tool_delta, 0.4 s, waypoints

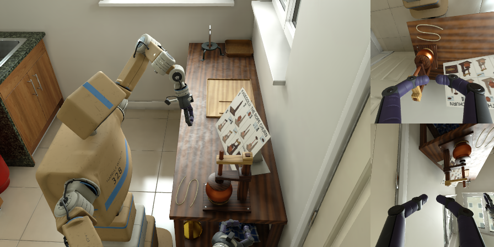R 152 893 530, 47 43 77, -84 -6 54, 16, tips 0 -17 146, 0 16 147. L 6 904 1042, 25 94 -23, 12 20 97, 11, tips 0 14 130, 0 -13 130. Base. Camera 1273, -2 65 76, 100 3 0

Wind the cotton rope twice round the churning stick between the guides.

R512553575489488494499t500500500i500501500 L527505533487504455500t500500500i500500500 B500500501
